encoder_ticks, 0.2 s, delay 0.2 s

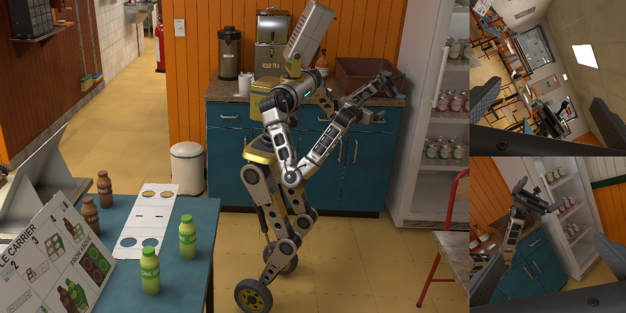R joints 31 28 -13 129 -87 63 -9, 379 -33 1155, 19 98 -7, 96 -20 -19, 110. L joints 16 42 12 118 -60 51 11, 439 209 1190, 46 -86 21, -59 -12 80, 110. Torso joints 408. Base. Camera 678 -1766 1744, -41 80 -44, 89 46 1
2406,2371,1905,3512,1058,2760,1941,110,2228,2531,2183,3388,1365,2631,2174,110,408,0,0,2048

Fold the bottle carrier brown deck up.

2406,2372,1905,3512,1059,2760,1941,110,2229,2531,2182,3388,1365,2630,2174,110,408,22,-2,1974
